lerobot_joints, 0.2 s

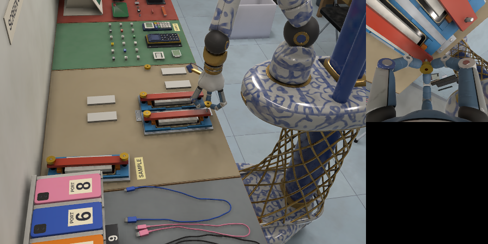R joints 24 28 35 139 -43 23 -143, 356 44 67, 0 0 -100, -98 -20 0, 21, tips 0 -19 132, 16 8 131, -16 9 131. Torso joints 580. Base. Camera 687 1029 892, -18 -73 -66, -98 19 7
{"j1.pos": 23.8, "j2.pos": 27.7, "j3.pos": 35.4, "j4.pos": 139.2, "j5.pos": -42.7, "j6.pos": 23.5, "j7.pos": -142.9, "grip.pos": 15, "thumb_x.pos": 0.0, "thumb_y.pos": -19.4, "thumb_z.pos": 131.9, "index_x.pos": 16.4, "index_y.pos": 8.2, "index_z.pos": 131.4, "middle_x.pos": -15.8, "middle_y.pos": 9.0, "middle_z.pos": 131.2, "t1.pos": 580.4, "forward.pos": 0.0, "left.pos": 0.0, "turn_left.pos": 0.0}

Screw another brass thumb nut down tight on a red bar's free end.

{"j1.pos": 24.9, "j2.pos": 28.9, "j3.pos": 36.0, "j4.pos": 138.4, "j5.pos": -42.0, "j6.pos": 24.2, "j7.pos": -144.3, "grip.pos": 4, "thumb_x.pos": 0.0, "thumb_y.pos": -16.1, "thumb_z.pos": 130.8, "index_x.pos": 12.6, "index_y.pos": 5.7, "index_z.pos": 128.8, "middle_x.pos": -12.2, "middle_y.pos": 6.2, "middle_z.pos": 129.3, "t1.pos": 580.4, "forward.pos": 0.0, "left.pos": -0.1, "turn_left.pos": 0.0}
